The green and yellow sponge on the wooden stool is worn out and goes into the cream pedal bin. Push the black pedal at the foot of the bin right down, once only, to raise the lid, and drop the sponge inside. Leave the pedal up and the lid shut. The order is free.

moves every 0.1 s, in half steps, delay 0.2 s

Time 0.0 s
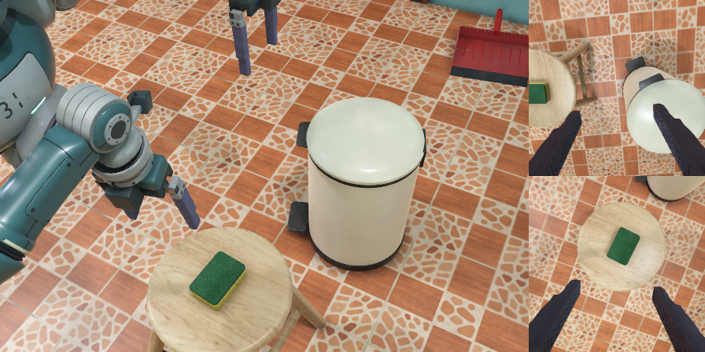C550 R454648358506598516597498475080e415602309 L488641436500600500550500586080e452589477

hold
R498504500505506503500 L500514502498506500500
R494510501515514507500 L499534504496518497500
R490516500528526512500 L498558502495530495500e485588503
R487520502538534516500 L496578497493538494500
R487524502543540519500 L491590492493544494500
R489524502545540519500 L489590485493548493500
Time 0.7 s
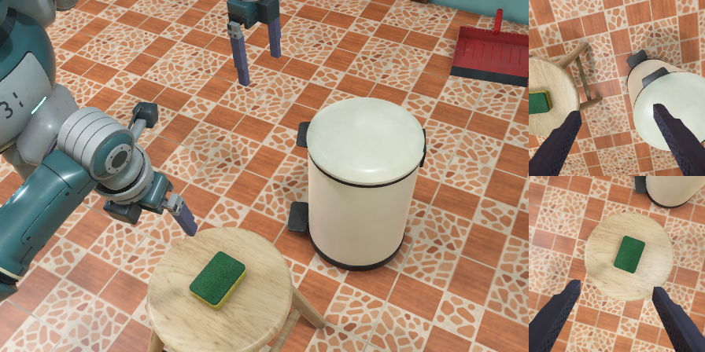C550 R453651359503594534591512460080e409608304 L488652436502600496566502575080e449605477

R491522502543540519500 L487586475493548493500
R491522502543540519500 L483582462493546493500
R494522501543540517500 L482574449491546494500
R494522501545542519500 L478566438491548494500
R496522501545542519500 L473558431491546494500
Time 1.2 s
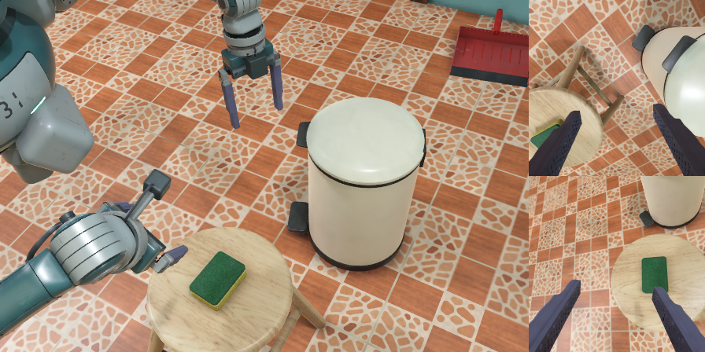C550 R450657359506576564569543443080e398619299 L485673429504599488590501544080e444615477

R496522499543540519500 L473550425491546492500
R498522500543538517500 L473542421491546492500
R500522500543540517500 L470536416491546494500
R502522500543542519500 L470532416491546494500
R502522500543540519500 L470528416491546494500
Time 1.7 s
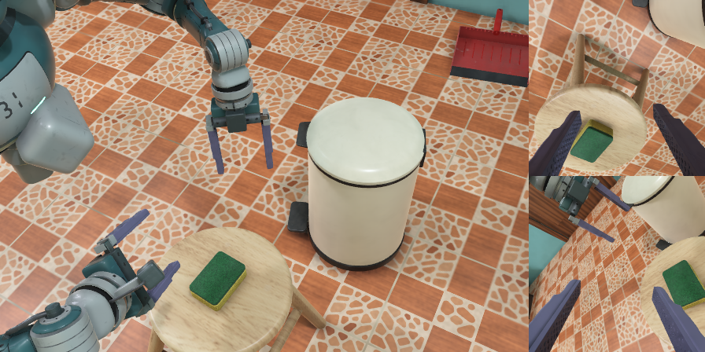C550 R450663359524547585537577448080e382630298 L477687410503598479600497501080e445625470

R504522499543540519500 L470526416491546494500
R506522499543540519500 L473528415491546494500
R508522502541536517500 L475528423491542494500
R509518504536532514500 L479528434493536494500
R509514504526526512500 L485528454495528495500
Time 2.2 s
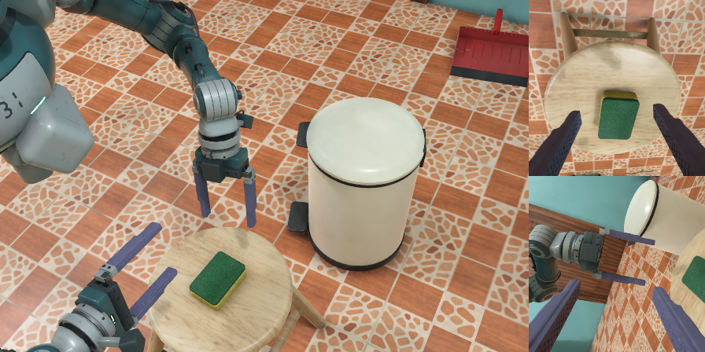C550 R451669359553516583504598479080e367641308 L469696385496596471589490456080e448638453

R507510504520520510500 L492528472495522497500
R506506501513512507500 L495520485496514499500
hold
R500500500
hold
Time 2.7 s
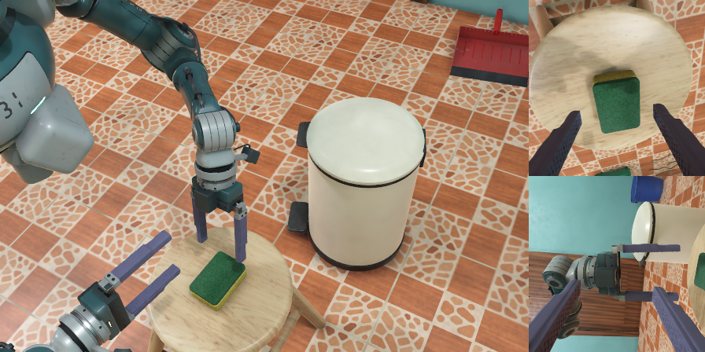C550 R452672360565507576495600495080e363645313 L466702378493595469580487442080e448640447

L500500500
L499512496
L498530489
L497544483
L497548483
L497544485
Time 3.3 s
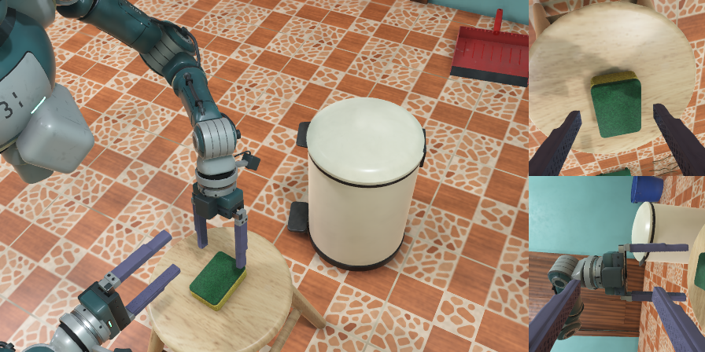C550 R452672360564507576495600495080e363645313 L466706376493595469580487442080e447641446

L498536487
L498526491
L499518494
L500510498
L500504498
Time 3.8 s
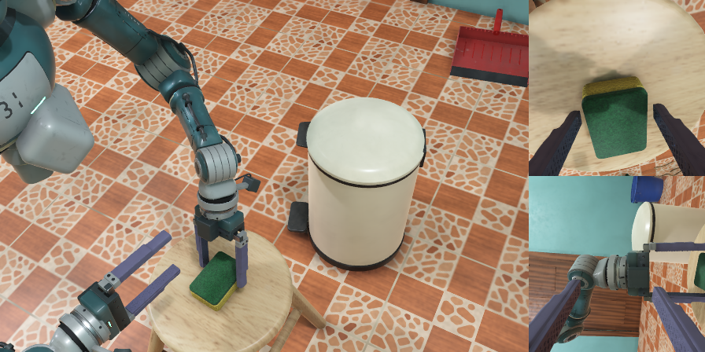C550 R452672360564507576495600495080e363645313 L465716373493595469580487442080e445644439

hold
L500500500500500500469
hold
hold
hold
hold
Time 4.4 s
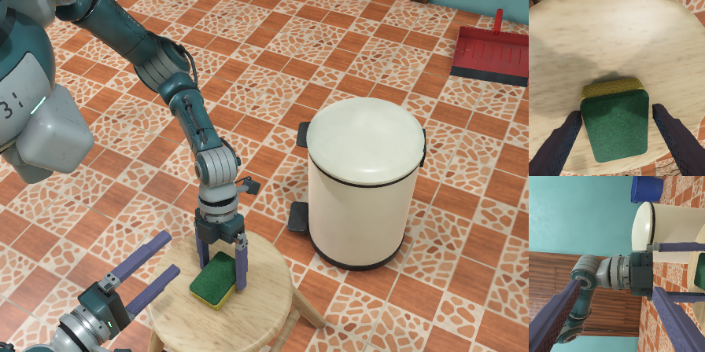C550 R452672360564507576495600495080e363645313 L465717373493595469580487442069e445644439

hold
hold
hold
R500500500500500500476 L502482502
L503462505500504500500
L507450507498514500500
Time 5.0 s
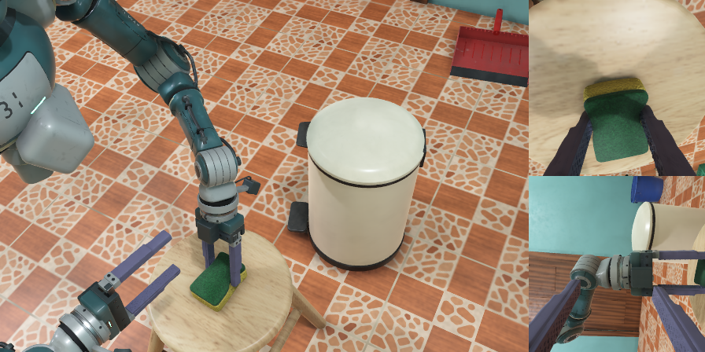C550 R452672360564507576495600495080e363645313 L465717373493595469580486442050e445644439

L509444508498524502500
L508438510498530502500e524480513
L508430510496534501500
L508428510495536503500
L511430508495538503500
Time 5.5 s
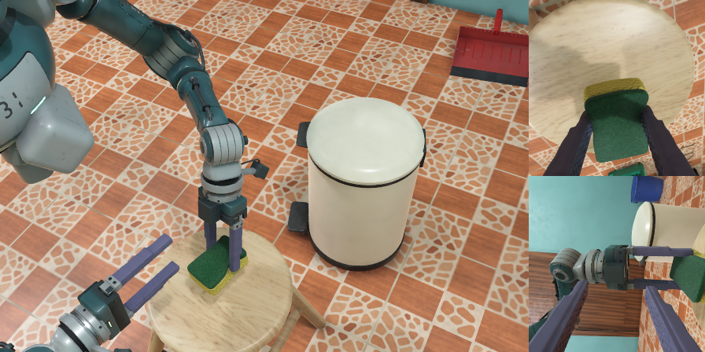C550 R452672360564507576495600495056e363645313 L467702375487594469568485429050e451639444

L511428508496538501500
L509430508498536502500
L505436505498532502500
L502446502498526502500
L500458500498516502500
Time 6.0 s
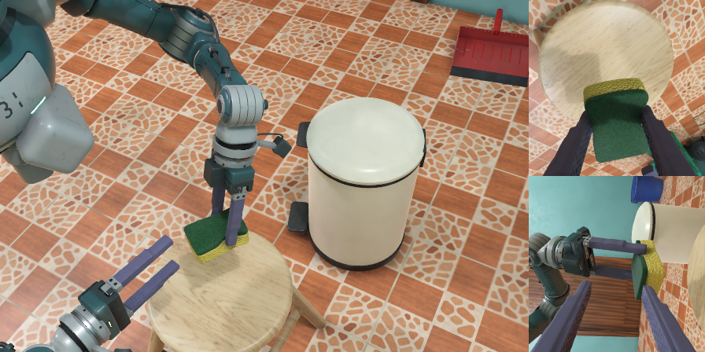C550 R452672360564507576495600495056e363645313 L469682377476593472541483410050e460631443

L500468500500508502500
L500482500500504502500
hold
hold
R508500510
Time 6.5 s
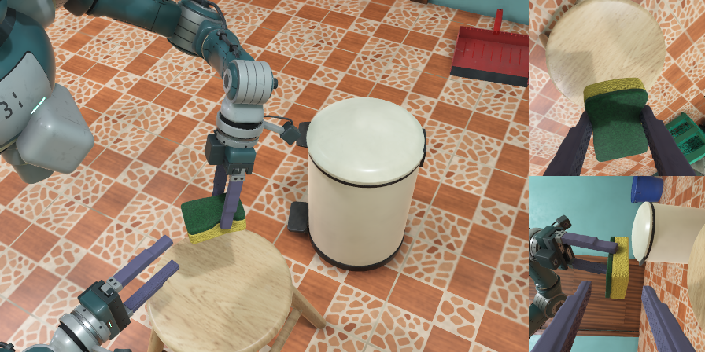C550 R452672360564507576495600495056e363645313 L470674377472592474531483407050e462629442

R516502520
R528502532 L500500500
R535502538500500500492
R528502532
R518502522500500500486
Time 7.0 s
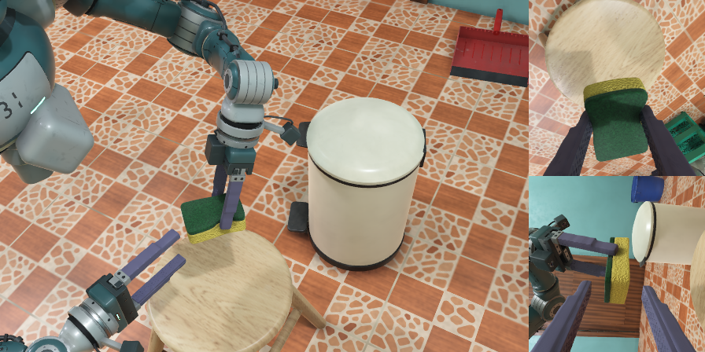C550 R456672363564507576495600495056e366646315 L469674377472592473531482407050e462629442

R510502512
R507502507
hold
hold
R500500500500500500477
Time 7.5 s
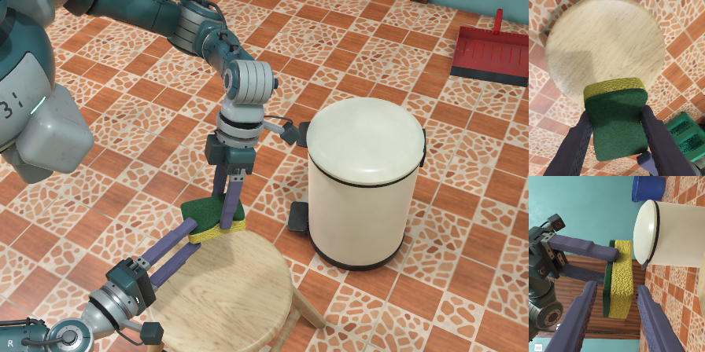C550 R461672369564507576495600495042e371647318 L469674377472592473531482407050e462629442

hold
hold
hold
hold
hold
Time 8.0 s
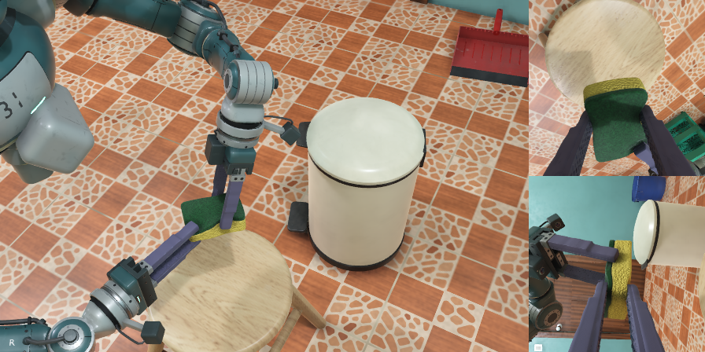C550 R461672369564507576496600495020e371647318 L470674377472592473531483407050e462629442

L500500500500500500530
hold
hold
hold
hold
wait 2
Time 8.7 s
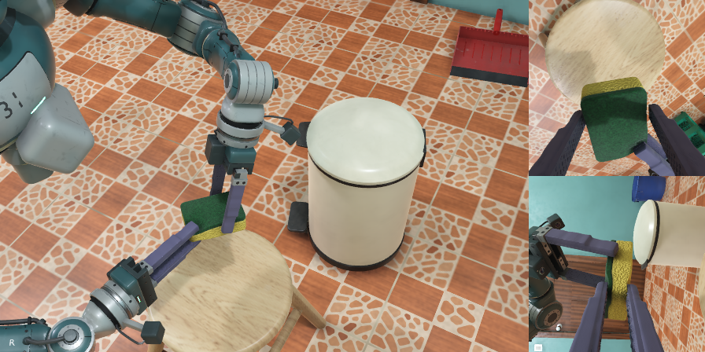C550 R461672369564507576496600495020e371647318 L470674377472592473531483407074e462629442

hold
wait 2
L517490506
L536476514
L557462522
L564458536
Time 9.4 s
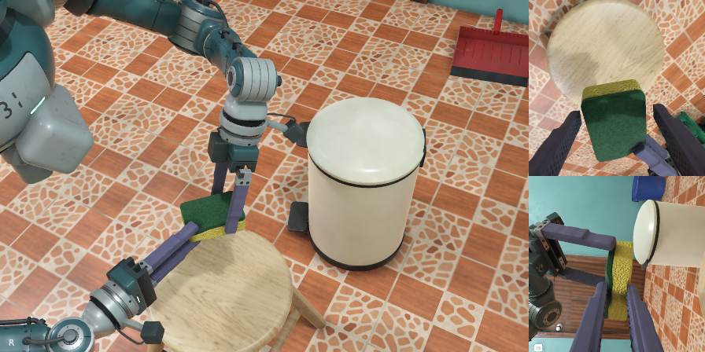C550 R461672369564507576495600495020e371647318 L473671379472592473531482407080e463627442

L549466569503498495500
L525482605508496489500
R498494502500502500500 L503504625516494483500
R499488504498502502500 L490522629521492478500
R500480502498504502500 L484540625524490474500
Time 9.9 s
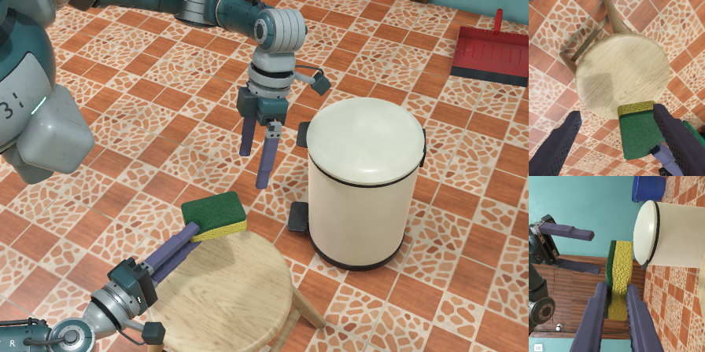C550 R461672369564507576496600495020e371647318 L484665396477594476532484407080e465621450

R504474501497504504500 L484550619524490472500
R505468507497504504500 L485562613524492472500
R508464512495506503500 L486570607524492472500
R511464515495506503500 L490580600524492472500
R513464517495506505500 L492588590524490474500
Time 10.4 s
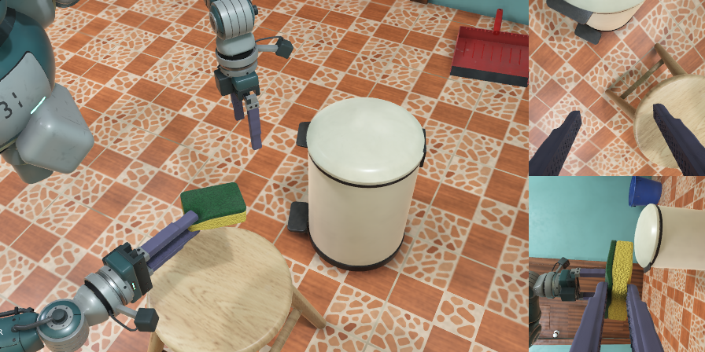C550 R462666371567510574493599492020e369645314 L480678428503600496538495407080e452603476

R512466519495506505500 L496598581524490472500
R512466521497506504500 L502600568522490472500
R511468525 L508590551519492475500
R509476516500504502500 L511576535516494481500
R510484512497504504500 L515570528516494483500
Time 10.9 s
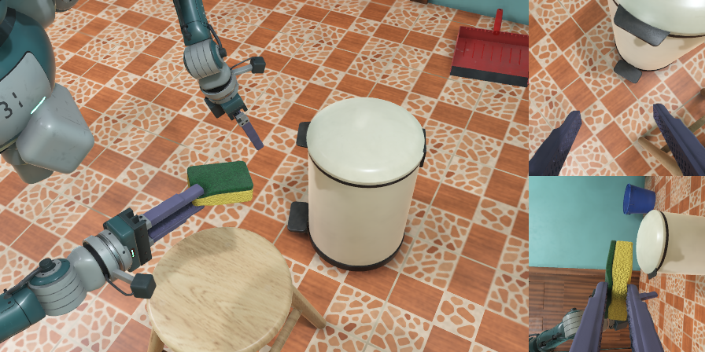C550 R465656376570516569489599489020e377637303 L479702450527595517545503411080e448606478

R510486510495504503500 L518574524513494484500
R509486516495504503500 L521580517511496488500
R509486518497504504500 L520576510506498491500
R507490514497502504500 L520560502
R505494507 L516536499
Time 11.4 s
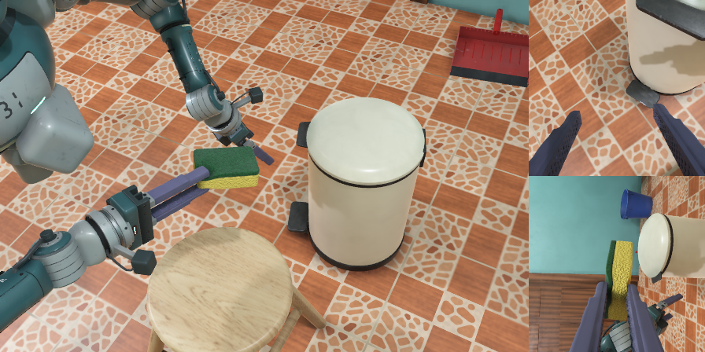C550 R468651380573520566485598487020e396619298 L484725457539587529550507414080e439631469

L509514498
hold
hold
hold
R500506500e504502501 L500506500e500508500
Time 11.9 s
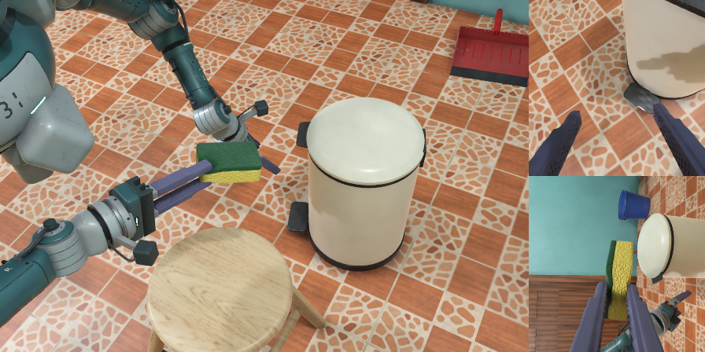C550 R468651381573521566485598486020e397618298 L486730456539587529550507414080e439634465

R500518500e504514501 L500518500e500520500
R500530500e502530500 L500532500e500534500
R500542500e500542500 L500542500e500542498
R500550500e498550502 L500550500e499548494
R500550500e497550504 L500550500e499548494
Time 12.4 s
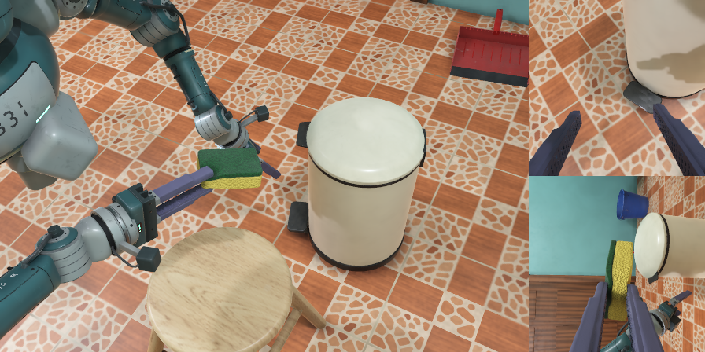C550 R468657381573521566484598486020e398623298 L486736457539587530550507414080e439641465

R500544500e498544502 L500544500e499544496
R500542500e500542500 L500540500e500542498
R500542500e500542500 L500540500e500542500
R500538500e502538498 L500538500e502540502
R500538500e502538498 L500540500e502542500
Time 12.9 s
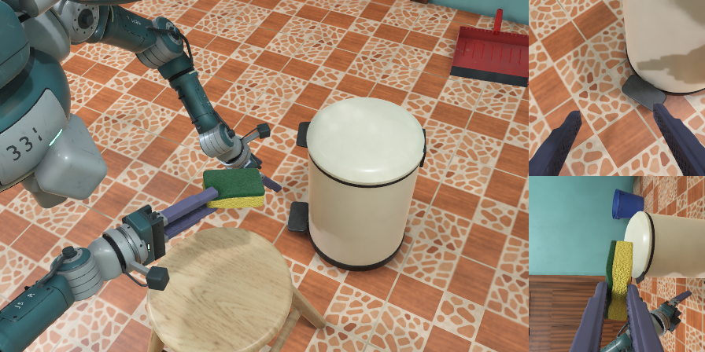C550 R468669381573521566485598486020e397636298 L486748456540587529550507414080e439652464

R500540500e500540500 L500540500e500542500
R500540500e500542500 L500540500e500542498
R500540500e500540500 L500540500e500540500
R500540500e500540500 L500540500e500542500
R500542500e500542500 L500542500e500542498
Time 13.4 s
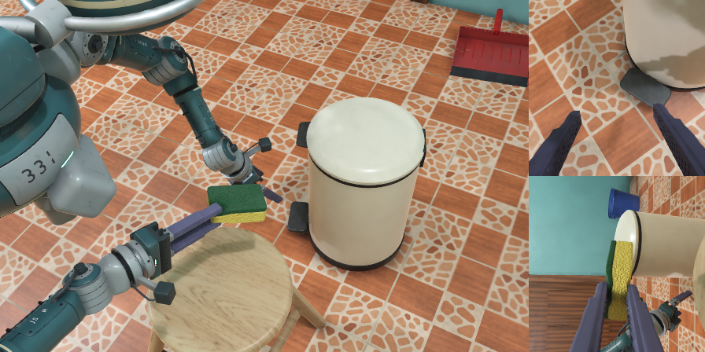C550 R468680381573521566485598486020e397646298 L486759456539587529550507414080e439663464

R500540500e500540500 L500538500e502540500
R500538500e502538500 L500538500e502540500
R500532500e502532498 L500532500e501536504
R500522500e505524497 L500522500e502528509
hold
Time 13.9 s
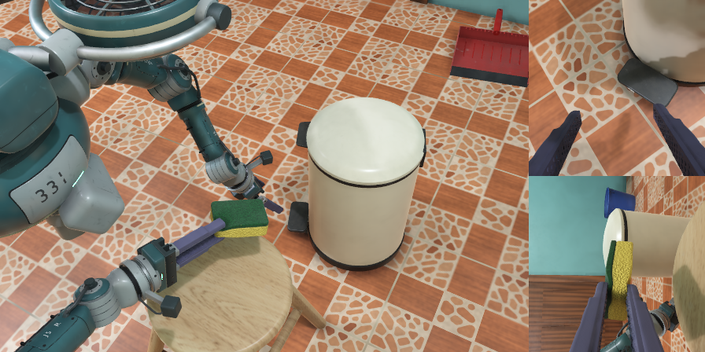C550 R468690381573521566485598486020e397655298 L486769456539587529550507414080e439672464

hold
hold
L500502500
R500502500
L500504500
R505502505500502500500 L511514498
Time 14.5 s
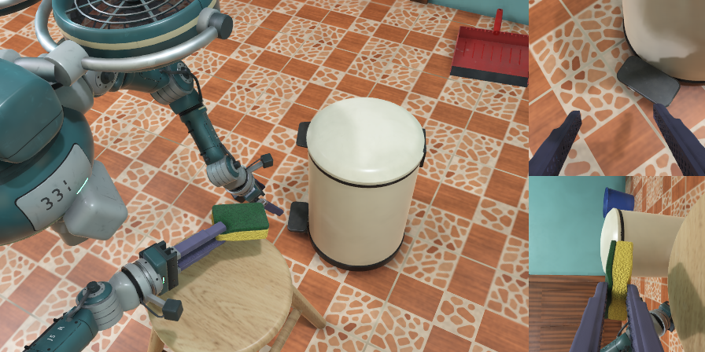C550 R468692381573521566485598486020e398658298 L486770456540587530550507414080e439675466

R512500513 L521524496
R520500521 L523532497502498500500
R527498526 L521538496
R532498533 L515536497
R536498536500502500500 L506530499
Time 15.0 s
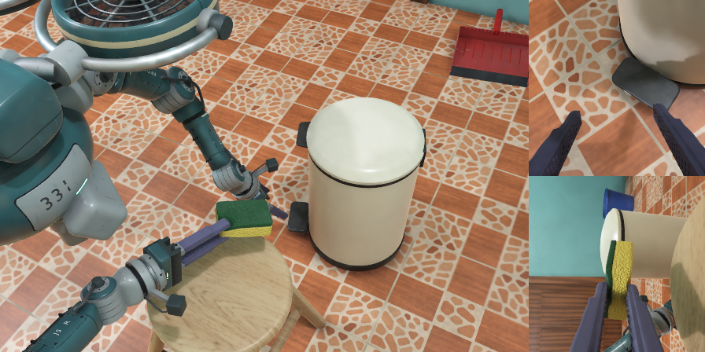C550 R471692384573521565484598486020e402658302 L490776456539587530551507414080e440681457

R537500538 L500522500
R535500540 L500518502
R535500540500502500500 L500516502
R537498538 L500518502
R539498537 L500522502
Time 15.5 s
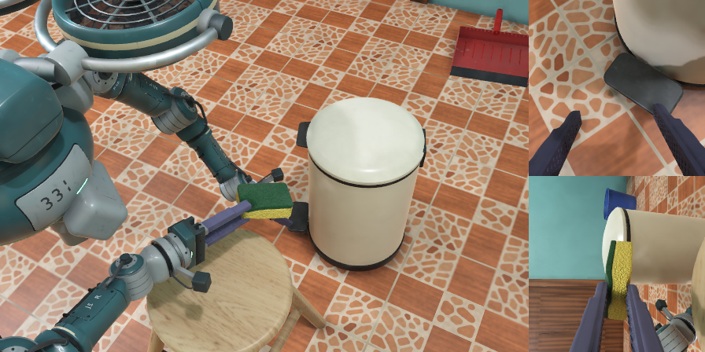C550 R480691393574521564484598487020e410659310 L491782456539587530551507414079e441684451

R538498534500502500500 L500522500
R534498532e524494544 L500522500
R529498528 L500520500
R524498521 L500516502
R518500514 L500512500
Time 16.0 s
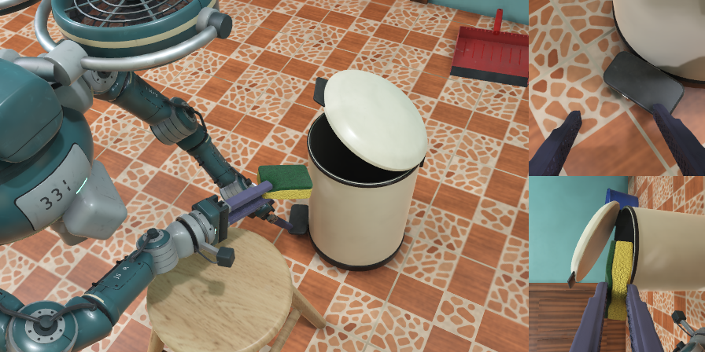C550 R490691404575520563484598487020e417659324 L491787456540587529550506414080e441687443

R509500506 L498506500
hold
L498502502502500502500
hold
R500500498
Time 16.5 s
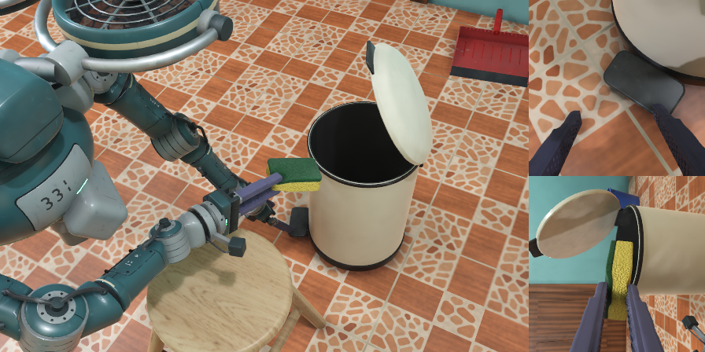C550 R493691407575520563484598487020e418659326 L491789456540587530550506414080e442687437

hold
hold
R507500506500502502500
R516502513499502504500
R522502521499500506500
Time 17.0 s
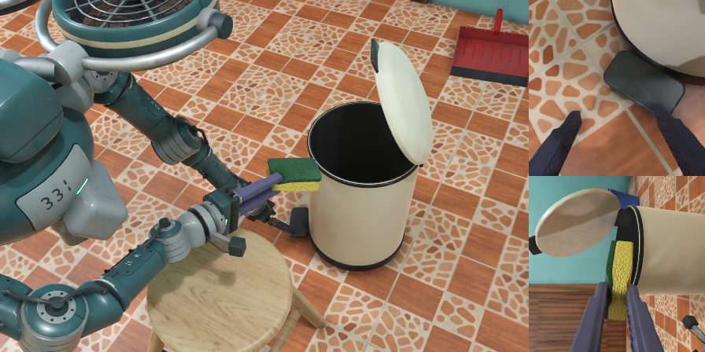C550 R494691407575521563484598487020e419658327 L491789456539587529550506414080e443687434

R526504524498500508500
R528510524498502510500
R526514522500502510500
R519516516
R512520511
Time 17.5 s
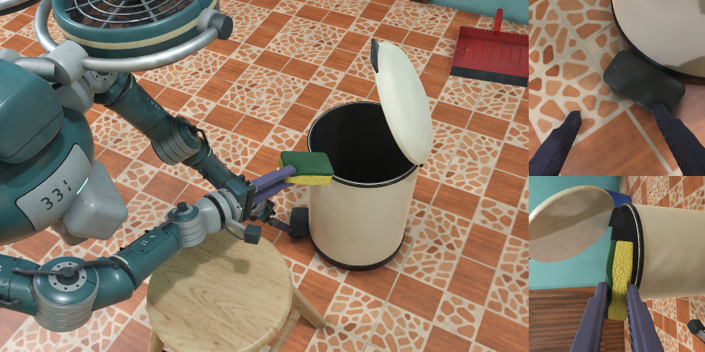C550 R501693413574527562476596486020e422656338 L491789456539587529550506414080e443687434

R505518505
R502516502
hold
hold
R500500498
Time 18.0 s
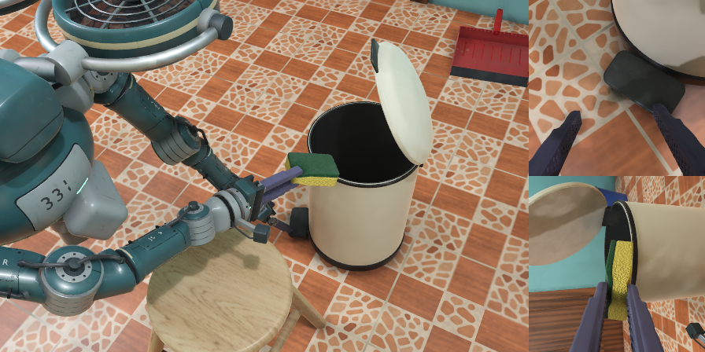C550 R503697415574527562476596487020e420661343 L491789456539587529550506414080e443687434

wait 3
L498500502
L498498502e495500524
L498492502
L500488502
L500486502
L500488500
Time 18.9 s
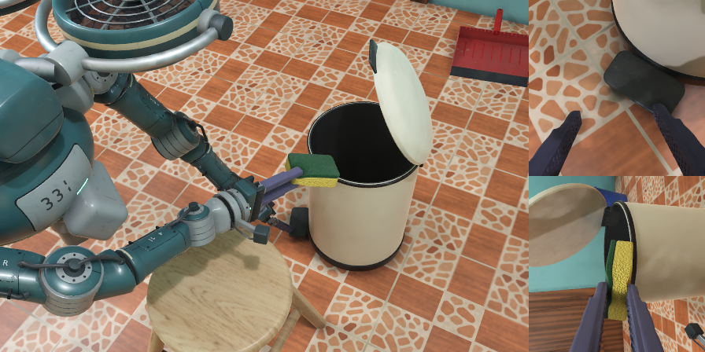C550 R503697414574527562476596487020e420661343 L491788456539587530550507414080e441687441

L500488500
L500490500
L500492500
L500494500
L500494500
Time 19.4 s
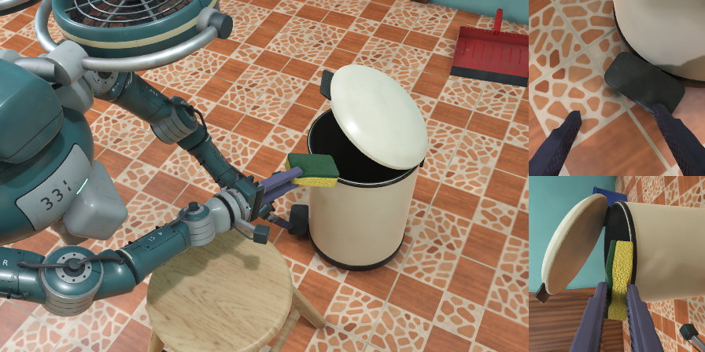C550 R503697415574527562476596487020e420661343 L491785456539587530550507414080e441686447

hold
L500500500
hold
L500502500
hold
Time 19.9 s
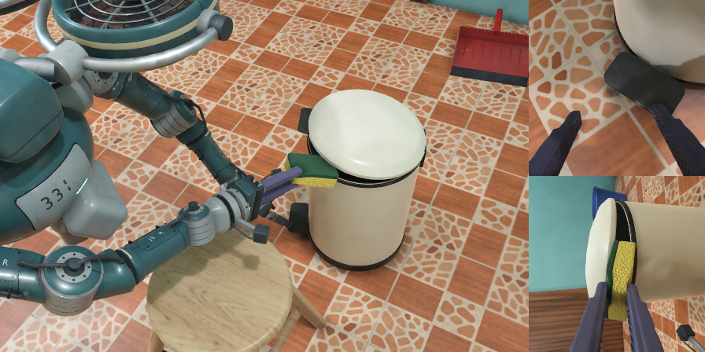C550 R503697415574527562476596487020e420661343 L491784456539587529550506414080e440684450

hold
R500498500 L500504500
R500498502 L500506500
R500498502
R500496502498500502500 L500508500
hold
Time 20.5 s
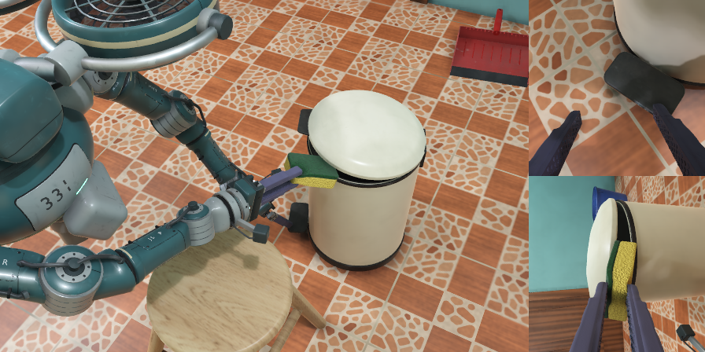C550 R503697415574527562476596487020e420661343 L491784456539587529550506414080e440685450

hold
R502500500
hold
hold
hold
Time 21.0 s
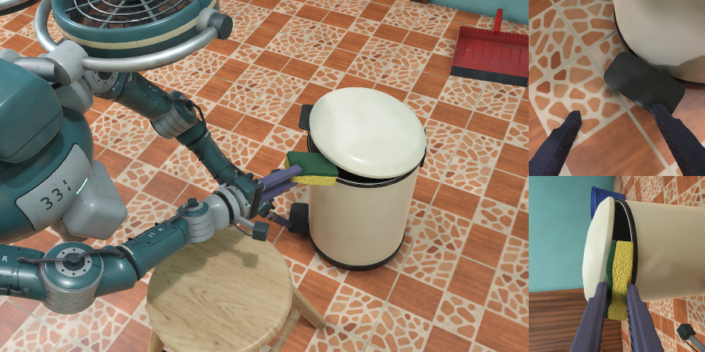C550 R502696415573529562475596486020e421659343 L491784456540587529550506414080e440685450

hold
Re496510499
hold
hold
R498504498e494512499
R499508496500500502500e494512499
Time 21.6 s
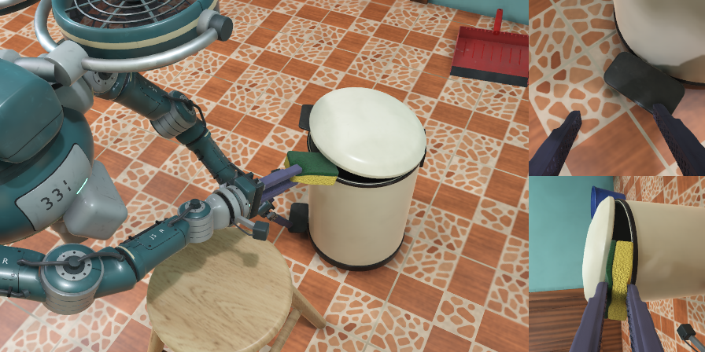C550 R502696415573529562475596486020e420660343 L491784456540587529550506414080e440685450

R497512495497500504500e498504500
R499512494
R499510496498500502500 L500504500
R498508498 L500502500
hold
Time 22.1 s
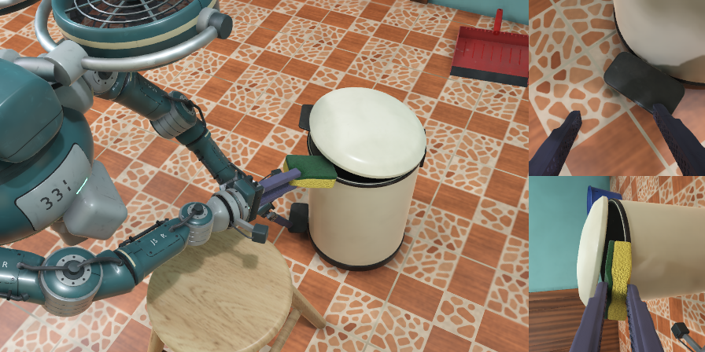C550 R502699415573531561473595484020e419662343 L491784456540587529550506414080e440685450

R500502498500500502500 L500500500
hold
hold
hold
R500500500500500500514
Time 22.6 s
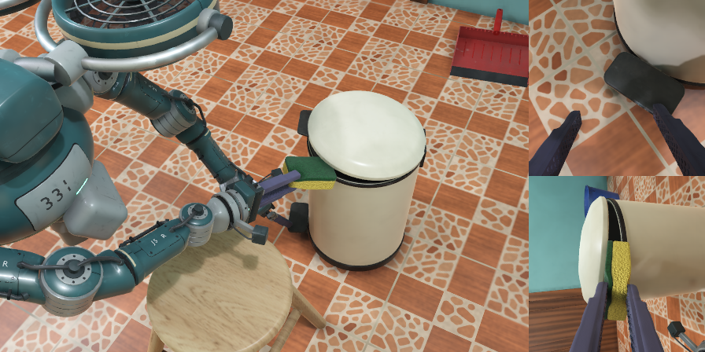C550 R502699415572532561472595484020e419662343 L491783456539587529550506414080e440684450

hold
hold
R502500498
hold
hold
R498498498
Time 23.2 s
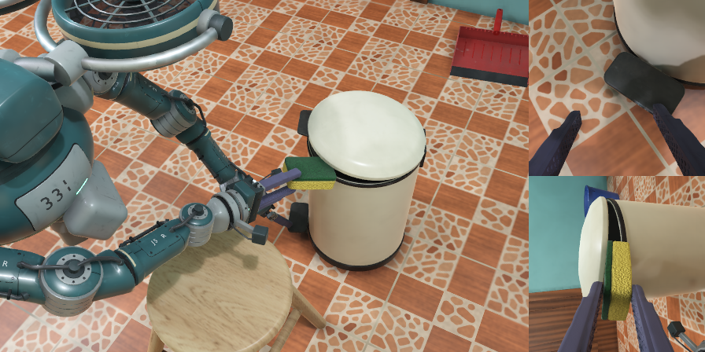C550 R502699415572532561472595484034e419661343 L491783456539587529550506414080e440684450

R495498495
R495498493
R495498495
R495498495
hold
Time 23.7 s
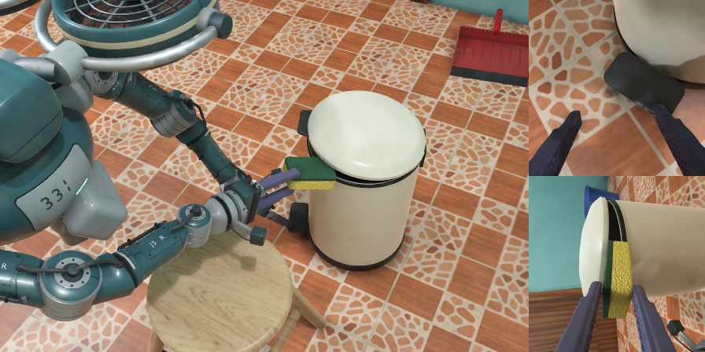C550 R501699414572532561472595484034e419661341 L491783456539587529550506414080e440684450

hold
hold
R500500500500500500489
hold
hold
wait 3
